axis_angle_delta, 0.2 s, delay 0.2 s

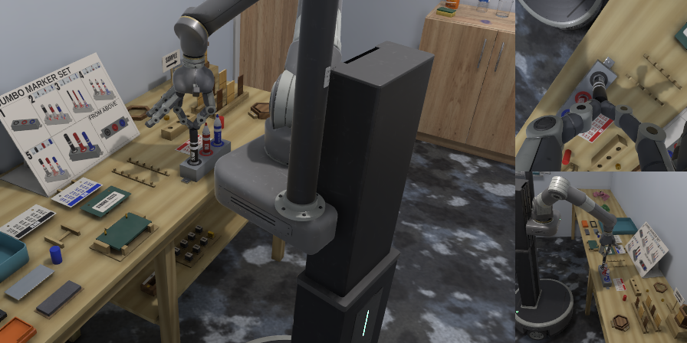R 530 -131 981, 3 2 -100, 67 74 4, 0, tips 0 -11 176, 30 121 160, 0 7 178, -30 122 160. Camera -494 801 1717, 53 -64 -55, -75 -66 4

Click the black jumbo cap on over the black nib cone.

position: -0.1 0.0 -1.9; rotation: -0.16 0.83 -0.54 0.1; gripper: 0.0; thumb: 0.0 2.2 -1.2; index: 0.0 -0.8 0.6; middle: 0.0 -3.5 -2.1; ring: 0.0 -0.8 0.6
